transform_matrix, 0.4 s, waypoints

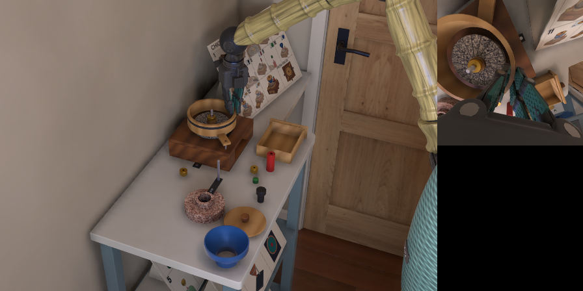R 707 -496 140, 0 0 -100, -86 -51 0, 11. Camera 504 1055 1158, 13 -79 -60, -99 -16 0
matrix: 0.505 -0.863 0.002 0.707 -0.863 -0.505 -0.004 -0.496 0.005 0.001 -1.000 0.140; gripper: 0.011

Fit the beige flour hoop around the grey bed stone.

matrix: 0.494 -0.869 -0.001 0.707 -0.869 -0.494 0.003 -0.495 -0.003 -0.001 -1.000 0.129; gripper: 0.000
